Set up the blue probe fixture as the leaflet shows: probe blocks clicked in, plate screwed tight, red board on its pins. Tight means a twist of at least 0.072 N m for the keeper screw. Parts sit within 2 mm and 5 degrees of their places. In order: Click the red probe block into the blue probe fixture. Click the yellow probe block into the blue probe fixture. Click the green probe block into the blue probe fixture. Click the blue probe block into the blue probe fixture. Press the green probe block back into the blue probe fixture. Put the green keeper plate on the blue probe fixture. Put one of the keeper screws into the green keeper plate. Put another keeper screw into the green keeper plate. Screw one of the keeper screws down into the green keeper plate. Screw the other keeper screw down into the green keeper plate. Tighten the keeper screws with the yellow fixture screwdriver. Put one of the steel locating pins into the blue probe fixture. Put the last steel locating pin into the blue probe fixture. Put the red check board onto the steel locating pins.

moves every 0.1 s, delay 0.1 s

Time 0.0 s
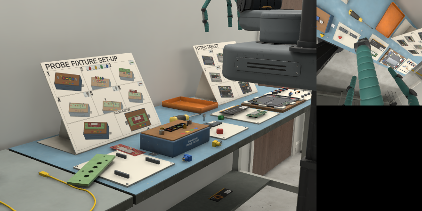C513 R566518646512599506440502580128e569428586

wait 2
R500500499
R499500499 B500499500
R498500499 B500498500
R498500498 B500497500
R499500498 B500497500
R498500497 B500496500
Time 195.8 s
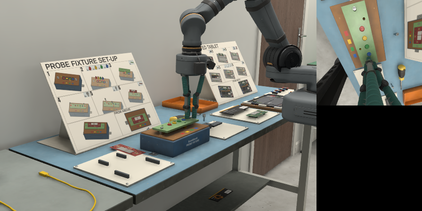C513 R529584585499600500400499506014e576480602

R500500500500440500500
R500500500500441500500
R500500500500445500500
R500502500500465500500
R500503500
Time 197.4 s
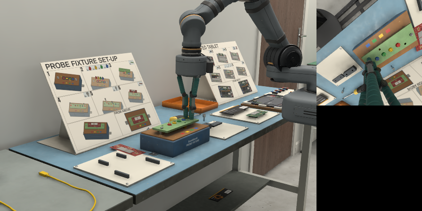C513 R529585585499600500449500414008e576481604

R501500499500524500500
R501500499499546500500
R501500500499557500500
R501500500500560499500
R500500499500560499500
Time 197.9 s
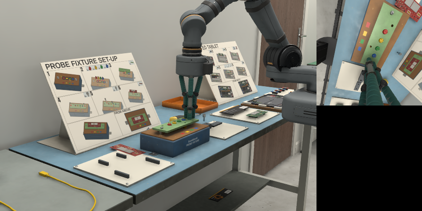C513 R529585585499600500406499465008e576481603

R501500499499560500500
R501500500499560500500
R500500500500560499500
R500500500500560499500
R501500499500559500500
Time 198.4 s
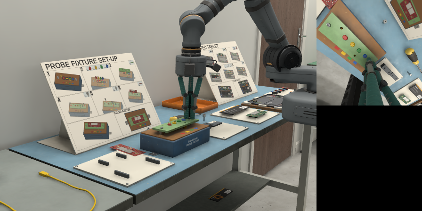C513 R529586585500600500428500570008e576480602

R501500499500559500500
R500500499500559500500
R500500500500560500500
R500500500500560500500
R500500499500559500500
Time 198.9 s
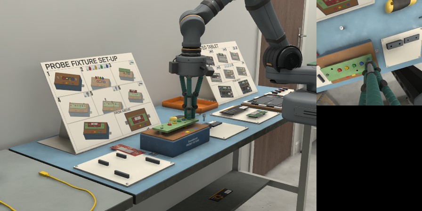C513 R529586585500600500531500595008e576479600

R500499499500559500500
R500499499500559500500
R500499499500559500500e502498491
R500499499500560500500
R500499499500560500500
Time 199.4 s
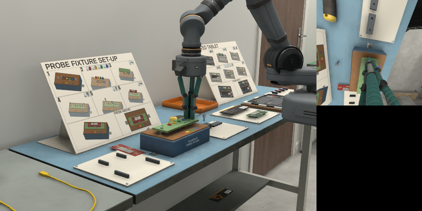C513 R529586585499600500599501515008e576478597

R500499499500559500500
R500499499500559500500
R500499499500559500500
R500499499500555500500
R500499499500535500500
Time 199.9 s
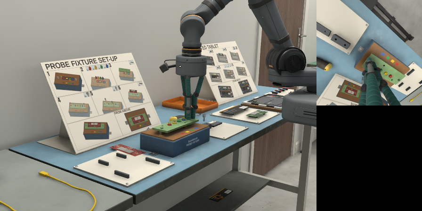C513 R529586585499600500558501418008e577478593

R500499499499513500500
hold
hold
R500499499500499500510
R500499499500500500506
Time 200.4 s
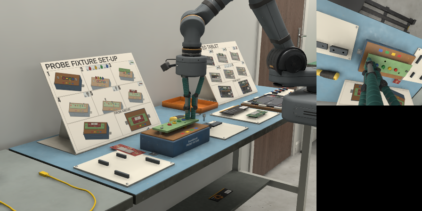C513 R529586585499600500539500408008e577478592

hold
hold
hold
R500499501
R500497501500495500500
R500497500500475500500
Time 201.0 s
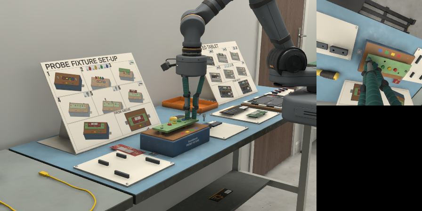C513 R529585584499600500539500408014e577477592

R500499500500454500500
R499500500500444500500
R500500500500442500500
R500500500500442500500
R500500500500442500500
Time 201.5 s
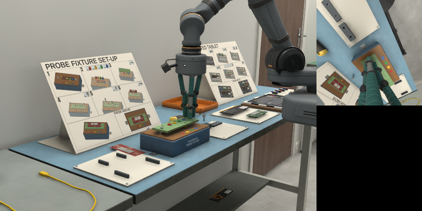C513 R529584585499600500593501463014e577478594

R500500500500442500500
R500500500500442500500
R500500500499442500500
R500500500499442500500
R500500501500442500500
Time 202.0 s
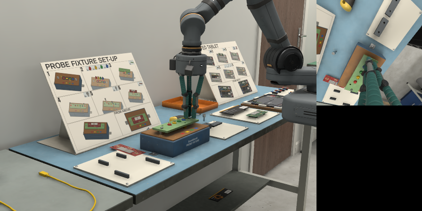C513 R529584584499600500576500565014e577478597

R500500500500442500500
R500500500500442500500
R500500500500442500500
R500500500500442500500
R500500500500442500500
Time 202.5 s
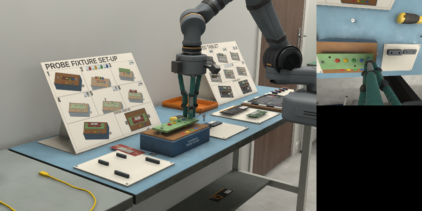C513 R529584585499600500477500597014e577479600

R500500500500442500500
R500500500500442500500
R501501500500442500500
R500501500500442500500
R500500500500442500500
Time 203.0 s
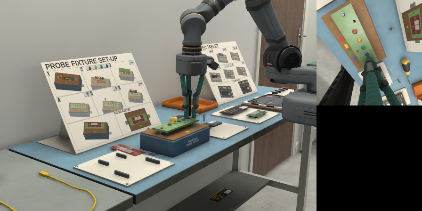C513 R529585585499600500403499525014e577480602

R500499500500442500500
R500500500500442500500
R500500500500446500500
R500502500500466500500
R500503500
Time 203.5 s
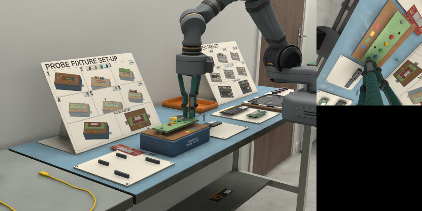C513 R529585585499600500431499428014e577481604

hold
hold
R500500500500500500500
hold
R500500500500500500486
hold
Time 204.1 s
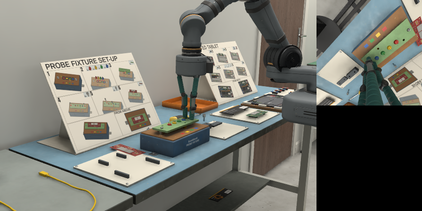C513 R529585585499600500439499421014e576481604

hold
hold
hold
hold
R501500499500504500500
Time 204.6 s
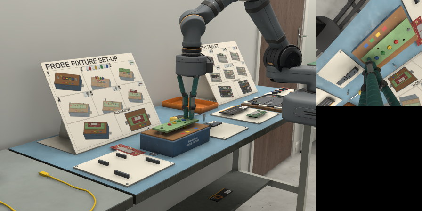C513 R529585585499600500439499421008e576481604

R501500499500524500500
R501500499500545500500
R501500499500555499500
R500500499500557499500
R500500500499557499500
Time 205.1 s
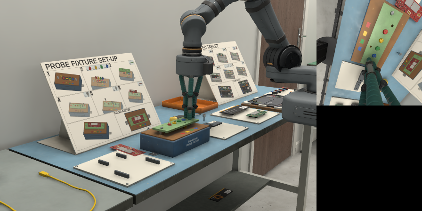C513 R529585585499600500407499464008e576481603

R501500500499557500500
R501500499500557500500
R500500499500557499500
R500500499500557499500
R500500500499557500500
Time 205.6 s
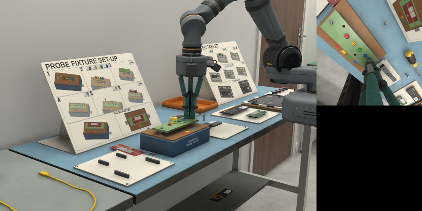C513 R529585585499600500424499565007e576480601

R501500500499557500500
R500500500500557500500
R500500499500557499500
R500500499500557500500
R500500500499557500500
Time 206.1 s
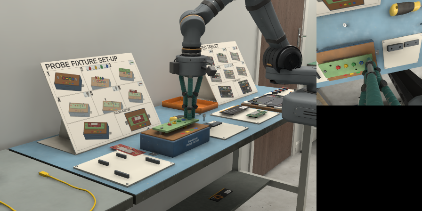C513 R529586585500600500520500598007e576479599

R500500500499557500500
R500500500500557500500
R500500499500556500500
R500500499500556500500
R500500499500557500500
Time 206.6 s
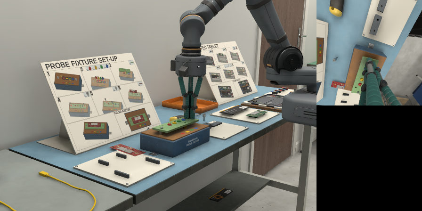C513 R529586585499600500595501530007e576478597

R500500499500557500500
R500500500500557500500
R500500499500557500500
R500500499500553499500
R500500499500534499500
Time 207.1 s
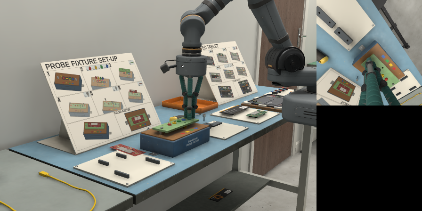C513 R529586585499600500573501431008e577478594

hold
R500500499500502500500
hold
R500500499500500500510
R500500499500500500506
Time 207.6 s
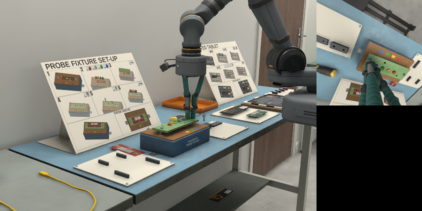C513 R529586585500600500549500413008e577478593

R500500500
hold
hold
R500498500
R500495500
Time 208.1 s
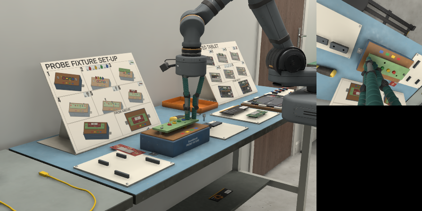C513 R529586585500600500549500413014e577478593

R500493500
R500493500
R500495500
hold
hold
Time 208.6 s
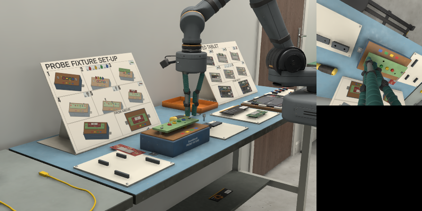C513 R529583584499600500549500413014e578477593

hold
R499492512500491500540
R497486525500481500540
R494489538500473500540
R494497545500467500539
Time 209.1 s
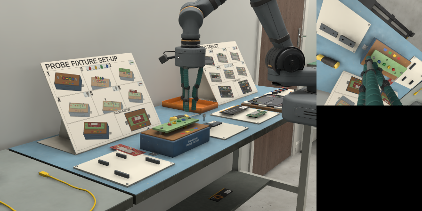C513 R528579592499600500565501424024e579476597

R493501547500465500500
R494501548500464500500
R494500548500464500500
R494500547500464500500
R493502547500463500500
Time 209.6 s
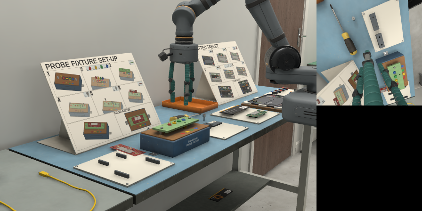C513 R525579617500600500598500479059e577478612

R493506546500464500500
R495516538500468500500
R496525528500474501500
R498529515500484501500
R500528505
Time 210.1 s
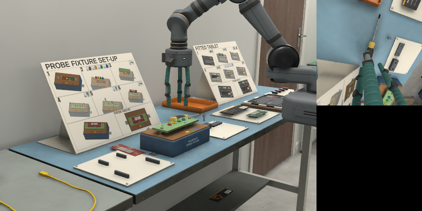C513 R522587637500600500593500536059e572483626

R500517500
R500505499
hold
hold
R499512500500500500495
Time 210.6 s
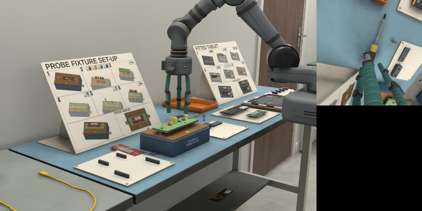C513 R522593637500600500593500538059e569485628

R499523501
R499523501
R500517501
R501509500
hold
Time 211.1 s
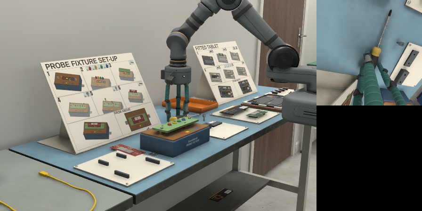C513 R522602638500600500593500538054e565489629

hold
R500500500501499500460
R500500500501499500460
R500500499500500500460
R500500500500501500460
R499500500500500500490
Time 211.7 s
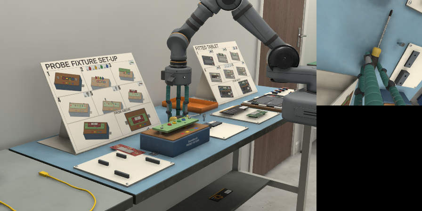C513 R522602638500600500592500538046e564489628

R499500500500500500490
R500500500500500500490
hold
R500497500
R500482500499500500500
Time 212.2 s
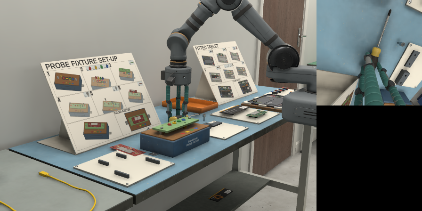C513 R521602638500600501592500538044e564489628

R500465499496499501500
R501455494489497503500
R501452489481495506500
R500451487476494508500
R500451485474494509500
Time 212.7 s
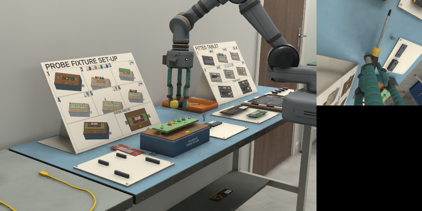C513 R522584635495599486591510541044e574482632

R501454480473493510500
R502457476473493511500
R503462470474494512500
R503466463474495512500
R504471457474495513500
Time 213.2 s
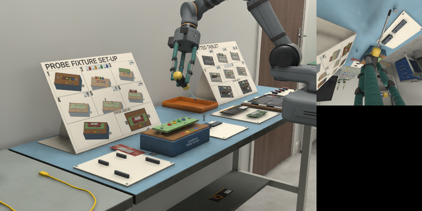C513 R523561624482580442580546538044e585480644

R505474454474495513500
R506476454474496513500
R507476454475496513500
R507476454475497514500
R506478456476498514500
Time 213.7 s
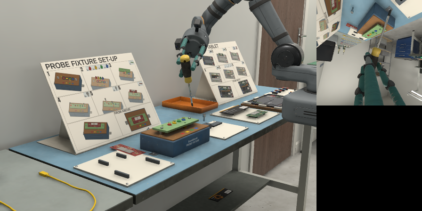C513 R526547600474539412563576515044e586480646

R504493469483499510500
R502508484491499505500
R501510494496499501500
hold
R501501499500500500500
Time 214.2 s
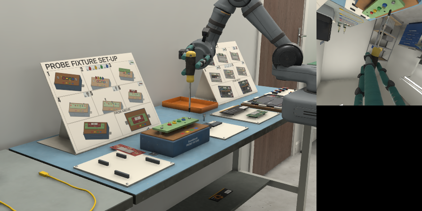C513 R528544586472510405551586495044e577486646

hold
R500500500
R500500500
R500505500499497500500
R500510499498495500500
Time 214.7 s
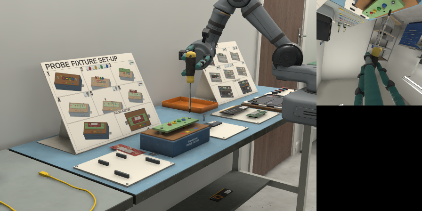C513 R528545586472510405551586495044e577487646

R499509499
R499505500
R501503500
R500503500
R500504500
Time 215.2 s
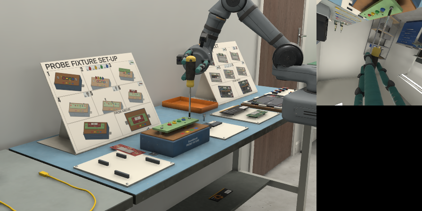C513 R528548585476509403551586495044e573491647

R500504500
R501504500
R500505500
R500505500501505500500
R500505500501511500500
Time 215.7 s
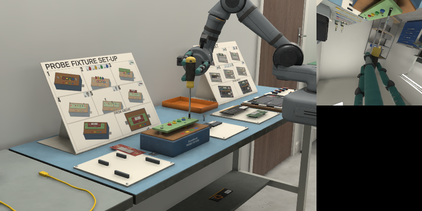C513 R528549586476508403551586494044e572492648

R501505499501513500500
R501504499501512500500
R501504499501513499500
R500504500501513499500
R500504500501511499500e508496494
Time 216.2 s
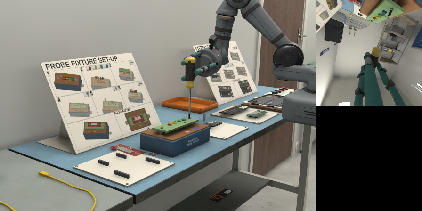C513 R528549586453507412547586482044e577487646

R500504500501510499500e514497493
R501504500501509500500e517500493
hold
R500504499
R499502499501496498500
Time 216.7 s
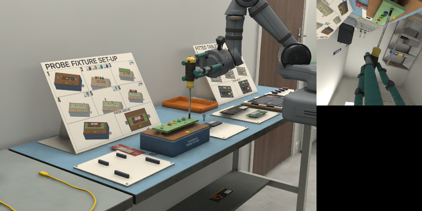C513 R529549586440507420543587475044e582486643

R500501499501494499500
R501498500501496499500e507499503
R501494500
R501489500e516491498
R500488500e517494499
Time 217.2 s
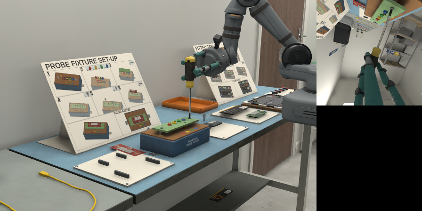C513 R528548586445508417546586478044e585485644

R500492500e511498500
Re503499500
hold
hold
R500490500
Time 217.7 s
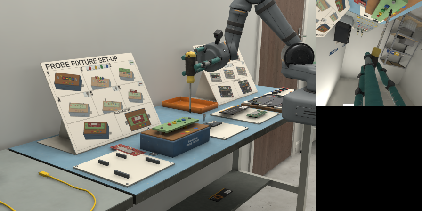C513 R528545586444509417546586478044e590483644

R500482500
R501486500e515494499
hold
hold
hold
